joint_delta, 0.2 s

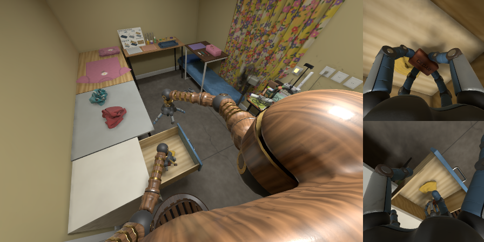R joints 39 64 -96 68 67 -75 -144, 773 -280 888, 0 0 -100, -100 4 0, 80, tips 0 -50 179, 146 0 157, 0 50 179, -146 0 157. L joints -66 12 34 72 -7 -83 15, 487 -95 684, -1 1 -100, -95 32 1, 38, tips 0 30 178, 43 -1 178, 0 -27 177, -44 -1 178. Torso joints 516. Base. Camera 104 -39 1753, 54 -29 -79, -48 -88 0

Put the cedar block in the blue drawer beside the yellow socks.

R500500500499500500500501t500499499i501500500m500501500 L519514498422492572494485t500473484i460500480m500536477r541500479 B500500500
